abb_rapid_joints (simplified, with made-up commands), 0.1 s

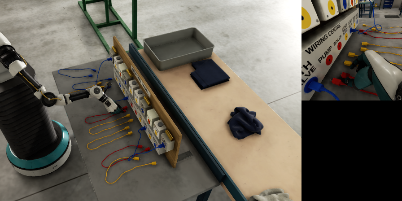R joints 13 44 69 -4 -58 121, 475 -693 39, 62 -18 -77, -28 -96 0, 16, tips 15 25 125, 15 68 126, 7 44 74, -10 40 66, -22 39 59. Torso joints 369. Base. Camera -287 -1763 1506, 48 49 -72, 74 -67 4
MoveAbsJ [13.5,44.4,68.7,-3.6,-57.8,120.7], v10, fine, tool0;
g_MoveTo 15.9;
Set_thumb [14.6,25.3,124.6];
Set_index [14.9,68.4,125.6];
Set_middle [6.7,43.9,74.3];
Set_ring [-10.2,40.2,65.9];
Set_little [-21.8,38.7,59.5];
Set_torso [369.5];
Set_base [0.0,0.0,0.0];

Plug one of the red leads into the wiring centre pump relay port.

MoveAbsJ [16.2,42.4,63.1,-5.5,-53.5,119.3], v300, fine, tool0;
g_MoveTo 15.6;
Set_thumb [14.6,25.4,124.7];
Set_index [14.8,68.1,125.6];
Set_middle [6.6,44.0,73.9];
Set_ring [-10.3,40.3,65.2];
Set_little [-21.5,38.6,59.5];
Set_base [0.2,0.0,0.0];
